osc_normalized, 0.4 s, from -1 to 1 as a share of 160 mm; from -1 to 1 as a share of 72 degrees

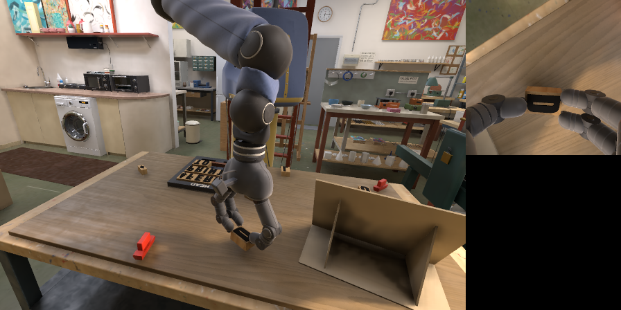R 951 -398 937, 1 -1 -100, -88 -48 0, 39, tips 0 -32 159, 15 30 161, -15 30 160. Base. Camera 1319 -521 1266, -90 23 -36, 23 97 3

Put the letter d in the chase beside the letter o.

[-0.633, 0.001, 0.076, -0.001, 0.001, -0.187, 0.68, 0.000, 0.000, 0.000, 0.000, 0.000, 0.000, 0.000, 0.000, 0.000, 0.000, 0.000, 0.000]
